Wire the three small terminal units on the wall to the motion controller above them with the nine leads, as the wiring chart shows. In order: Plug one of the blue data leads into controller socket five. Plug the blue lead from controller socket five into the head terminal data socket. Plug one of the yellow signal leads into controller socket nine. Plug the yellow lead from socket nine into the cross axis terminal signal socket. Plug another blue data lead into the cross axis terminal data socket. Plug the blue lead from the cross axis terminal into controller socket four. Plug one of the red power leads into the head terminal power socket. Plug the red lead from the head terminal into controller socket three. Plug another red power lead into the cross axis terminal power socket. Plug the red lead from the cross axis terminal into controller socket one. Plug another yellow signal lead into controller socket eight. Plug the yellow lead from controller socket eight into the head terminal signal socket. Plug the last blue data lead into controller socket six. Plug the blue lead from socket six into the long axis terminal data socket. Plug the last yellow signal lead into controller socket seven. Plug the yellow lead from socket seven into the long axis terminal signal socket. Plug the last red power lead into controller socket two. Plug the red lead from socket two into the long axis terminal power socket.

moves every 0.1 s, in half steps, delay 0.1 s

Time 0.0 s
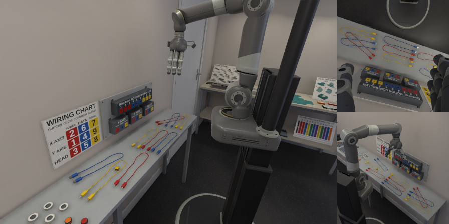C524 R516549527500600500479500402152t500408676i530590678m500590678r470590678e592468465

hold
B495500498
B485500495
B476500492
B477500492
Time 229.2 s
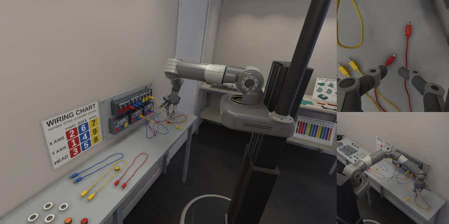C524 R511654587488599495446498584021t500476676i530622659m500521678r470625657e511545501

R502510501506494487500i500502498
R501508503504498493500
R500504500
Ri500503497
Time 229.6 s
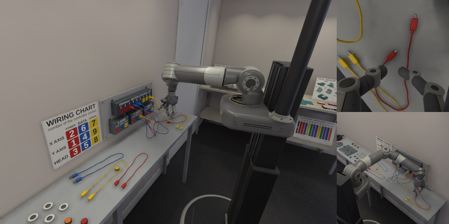C524 R512655588500600500443500582021t500476676i530622659m500521678r470625657e509549496

hold
R503498499
R510492495
R520482489
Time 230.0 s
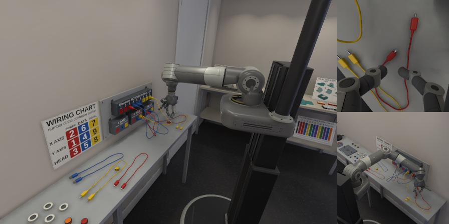C524 R512655588500600500443500582021t500476676i530622659m500521678r470625657e508549496

R533470481e493480483
R544462474e492478479
R553454470e493470477
R558448468e493464475
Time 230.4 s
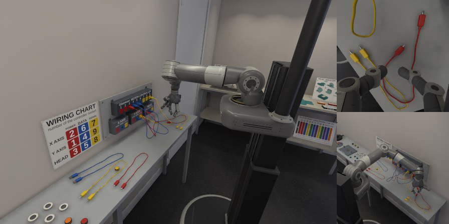C524 R519649584500600500443500582021t500476676i530622659m500521678r470625657e507545492

R553454470498502499500e496468480
R545462476
R533474483
R520484489
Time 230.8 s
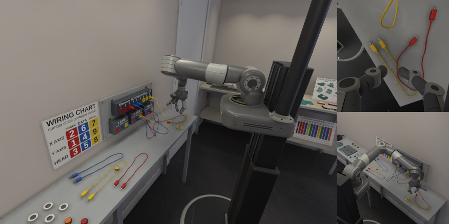C524 R529640578499600501443499582021t500476676i530622659m500521678r470625657e506538487

R510492495
hold
hold
hold
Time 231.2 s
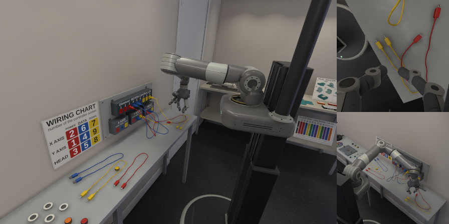C524 R533637575500600500443500582021t500476676i530622659m500521678r470625657e506536486

R499500502
R497502503501498503500
R495504509503498505500
R491508514506498506500
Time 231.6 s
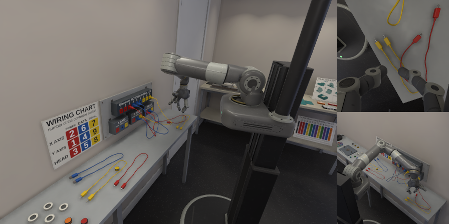C524 R533637576499600500443499582021t500476676i530622659m500521678r470625657e506536486

R490512518508496507500e503494509
R487512521510496507500e503492509
R485512527513496510500e503492509
R486516531515494511500e505490512
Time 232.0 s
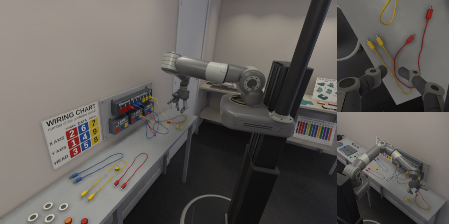C524 R531639580494600506441492580021t500476676i530622659m500521678r470625657e506535488

R487516536517494512500e506490514
R488512540520496510500e506490514
R491512543522496509500e506488514
R495512544525498508500e507488517
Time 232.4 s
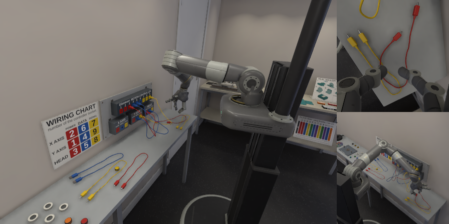C524 R528642587486598516439479576021t500476676i530622659m500521678r470625657e508533492

R500510546525500506500e508484515
R505508545526500504500e509484518
R512508543525502499500e509486518
R520508542526506496500e511488520
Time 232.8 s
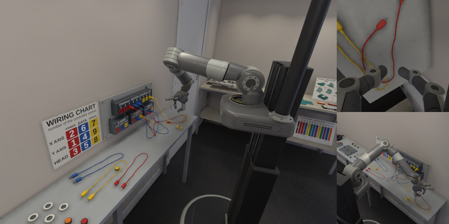C524 R527645599481592535439461569021t500476676i530622659m500521678r470625657e510530496

R526508537525506493500e511484518
R537510530522508490500e512484521
R543512522519512487500e512486521
R548514515513516485500e516482524
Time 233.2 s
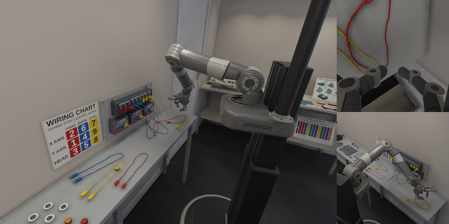C524 R533647608488585552440452564021t500476676i530622659m500521678r470625657e513526501

R547518504509520486500e519480527
R541522496504522489500e523476532
R531528487498526493500e530472539
R516528482492532498500e535470542
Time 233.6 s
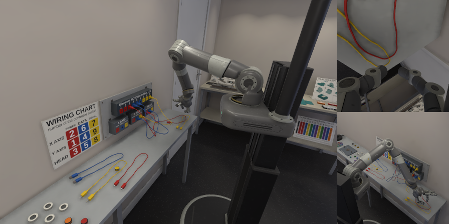C524 R544651610504581558445453569021t500476676i530622659m500521678r470625657e517522507

R501526475489534503500e541468544
R488520471485532508500
R479516466481530509500
R471508464478528510500
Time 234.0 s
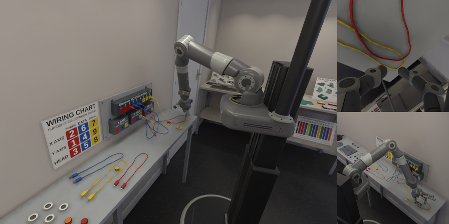C524 R545657604516586549466458584021t500476676i530622659m500521678r470625657e526515516

R464500461477526512500
R460492460477524512500
R456488461476520511500e545472529
R452482464475516513500e542476526
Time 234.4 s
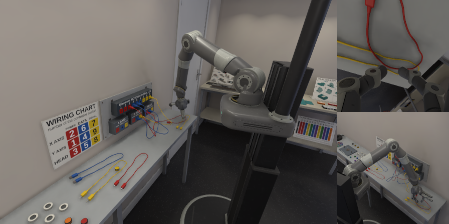C524 R538658595517594531487471595021t500476676i530622659m500521678r470625657e536508524

R451478468477514514500
R453474471479512514500
R458472474481510513500
R463474478484508512500
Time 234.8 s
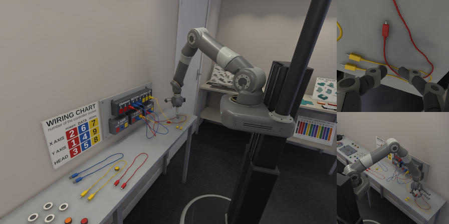C524 R526653587509599513500487599021t500476676i530622659m500521678r470625657e544503528

R468476482486506510500
R475480486489504509500
R480484492492504506500
R489490496494502505500
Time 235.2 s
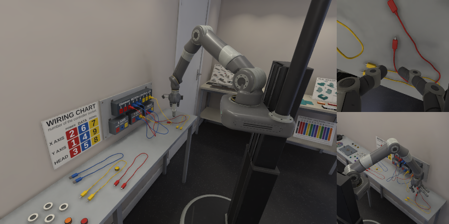C524 R519648582502600502506498600021t500476676i530622659m500521678r470625657e549500530

R494496498
hold
hold
R496514501
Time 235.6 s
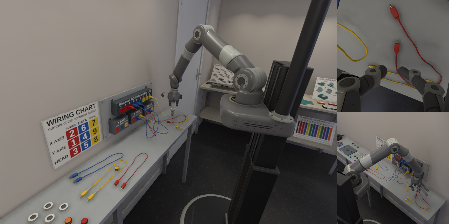C524 R517647581500600500507500600021t500476676i530622659m500521678r470625657e551499531

R491530503
R485540508
R482544509
R483548507
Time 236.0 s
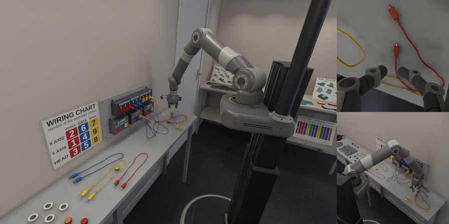C524 R515652582500600500507500600021t500476676i530622659m500521678r470625657e549505533

R483548507
R485544508502502501500
R490538505
R495530503
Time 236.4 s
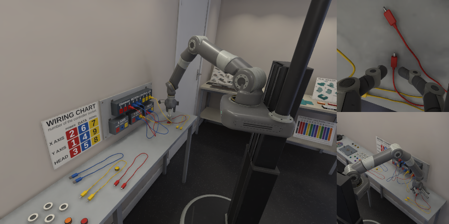C524 R511663584500600500507500600021t500476676i530622659m500521678r470625657e545515535

R497522501
R498516499
R500512500t500503500i500503497m500496500
R500506500t500504500m500495500
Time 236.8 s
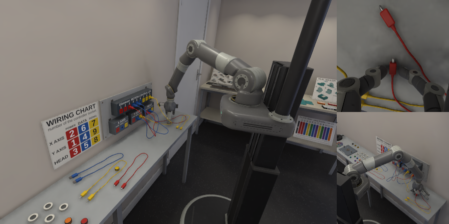C524 R511668585500600500508500600021t500476676i530622659m500521678r470625657e544520536

hold
Rt500504500i500503497m500495500
Rt500504500m500495500
Rt500504500m500495500
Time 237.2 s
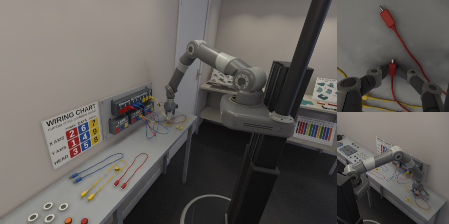C524 R510668584500600500508500600014t500479676i530621660m500516678r470625657e544520536

Rt500501500m500498499
Rt500504498i500502499m500494497r500496503
Rt500506497i500497502m500490495r500493506
Rt500507497i500493506m500489495r500493506
Rt500507498i500492506r500492506
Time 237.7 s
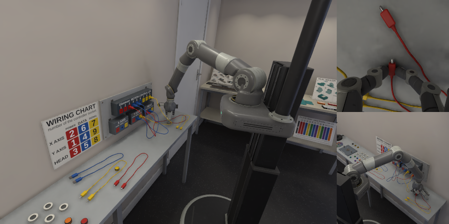C524 R510668584500600500508500600011t500480675i530621660m500514678r470621659e544520536

Ri500492506r500492506
Ri500492506r500492506
R501496503i500492505r500492505
R501484503i500492505r500492505
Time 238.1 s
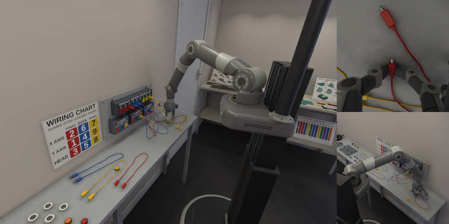C524 R510668584500600500508500600010t500480675i530612667m500514677r470612667e544520536

R500464500i500497502r500492505
R502446501i500496502r500492505
R505432506500502500500i500496502r500492504
R508420515499504502500i500497501
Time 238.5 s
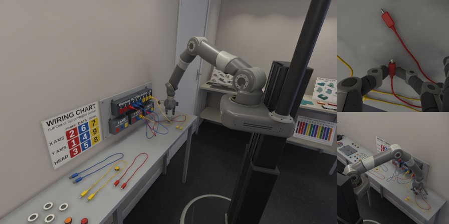C524 R511661585500600500508500600010t500480675i530605672m500514677r470603672e545514535

R515406526501508504500i500497501m500490497r500496502
R522396532500510506500i500496502r500496501
R523390534500510508500
R522388536500512508500i500495502m500490496r500498501
